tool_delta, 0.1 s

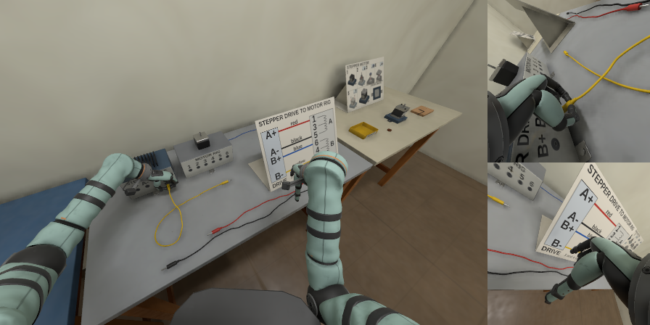R 168 451 338, 0 100 0, 4 0 100, 61, tips 13 -11 103, 13 89 104, 5 37 63. L -303 565 407, 0 100 0, -87 0 -49, 1, tips 14 -28 90, 16 -47 91, 5 -38 53. Base. Camera 598, 0 71 70, 100 0 0

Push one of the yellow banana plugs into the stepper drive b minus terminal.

R500500500500500500499t500500500i500500500m500500500 L500500500500500500499t501491496i501509495m500500501 B500500500
